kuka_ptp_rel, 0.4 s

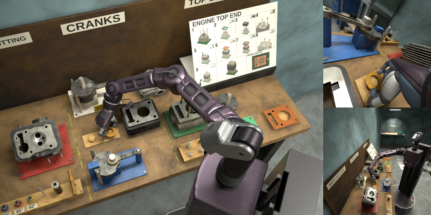R joints 77 40 -107 59 138 -55 -76, 533 -183 27, -15 4 -99, 26 97 0, 25, tips 13 13 91, 13 65 92, 5 37 58, -8 34 52, -18 34 47. Torso joints 653. Base. Camera 103 353 1210, 20 -52 -83, -91 -42 4

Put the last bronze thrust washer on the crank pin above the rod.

PTP_REL {A1 10.35, A2 4.12, A3 -6.67, A4 20.71, A5 -4.15, A6 8.66, A7 14.84}
GRIP(21.4)
